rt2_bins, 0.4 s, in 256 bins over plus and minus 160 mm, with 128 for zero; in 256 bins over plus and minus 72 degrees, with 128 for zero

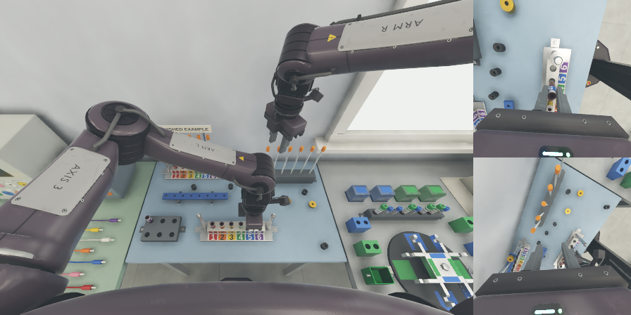R 515 -126 1162, 0 1 -100, -86 -50 -1, 38. L 356 -51 945, 0 0 -100, -100 0 0, 15. Base. Head 0 52. Camera 132 -2 1588, 61 0 -79, 0 -100 0

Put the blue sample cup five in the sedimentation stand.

0 128 128 128 128 128 128 167 128 128 123 128 128 128 224 128 128 128 128 128
